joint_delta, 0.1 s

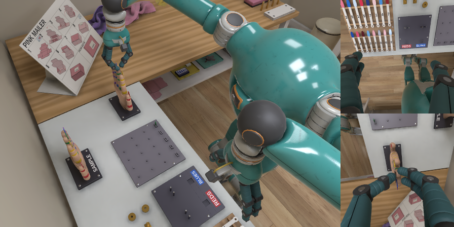R joints 114 89 -66 104 -75 97 -140, 495 -313 242, 11 2 -99, 99 6 11, 5, tips 0 -11 144, 12 9 146, -12 15 146. L joints 127 87 -67 112 -61 107 -30, 411 255 302, 0 0 -100, 0 -100 0, 126, tips 0 75 145, 12 -74 147, -12 -74 147. Torso joints 399. Base. Camera 641 397 851, -28 -55 -79, -90 44 1

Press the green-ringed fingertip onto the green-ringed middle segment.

R523489508498521524682509t500495501i500508501m500502501 L499500500500500499500500 B500500500
